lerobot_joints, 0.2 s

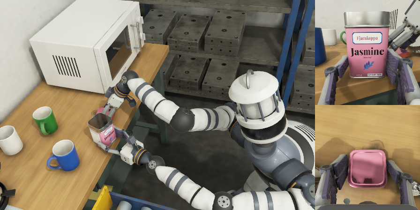R joints 156 -12 -92 85 88 -73 -45, 542 -506 24, 52 -31 -80, -53 -85 -1, 81. L joints 124 -21 101 47 25 6 54, 575 -351 30, 46 -88 5, -89 -47 0, 73. Torso joints 198. Camera 693 487 920, -28 -69 -67, -89 44 -8
{"right_j1.pos": 156.4, "right_j2.pos": -12.3, "right_j3.pos": -91.9, "right_j4.pos": 84.8, "right_j5.pos": 88.5, "right_j6.pos": -73.3, "right_j7.pos": -45.1, "right_grip.pos": 67, "left_j1.pos": 123.7, "left_j2.pos": -21.0, "left_j3.pos": 100.8, "left_j4.pos": 47.4, "left_j5.pos": 24.6, "left_j6.pos": 6.4, "left_j7.pos": 54.0, "left_grip.pos": 61, "t1.pos": 198.3}

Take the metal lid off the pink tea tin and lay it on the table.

{"right_j1.pos": 156.4, "right_j2.pos": -12.3, "right_j3.pos": -91.9, "right_j4.pos": 84.8, "right_j5.pos": 88.5, "right_j6.pos": -73.3, "right_j7.pos": -45.1, "right_grip.pos": 83, "left_j1.pos": 123.8, "left_j2.pos": -21.1, "left_j3.pos": 100.8, "left_j4.pos": 47.3, "left_j5.pos": 24.8, "left_j6.pos": 6.3, "left_j7.pos": 54.1, "left_grip.pos": 48, "t1.pos": 198.2}
